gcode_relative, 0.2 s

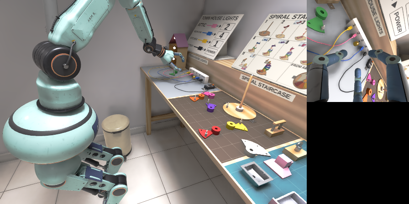R 593 264 114, 83 1 -56, 29 -86 41, 60, tips 0 -38 147, 32 19 147, -33 19 147. Base. Camera 131 -600 391, 27 82 -51, 95 -30 1

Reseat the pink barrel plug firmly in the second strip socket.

G91 G1 X-16.5 Y-7.0 Z8.0 A0.0 B0.6 C0.2 S59.5
